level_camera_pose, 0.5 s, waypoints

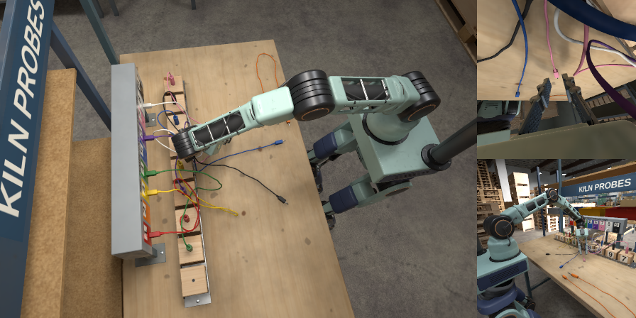R -15 951 527, 35 77 54, -84 0 55, 30. Base. Camera 1008, 4 91 41, 100 -4 0
R496738382535577554416500555030 B500500500

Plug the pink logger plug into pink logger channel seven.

R499746387538577552419500558030
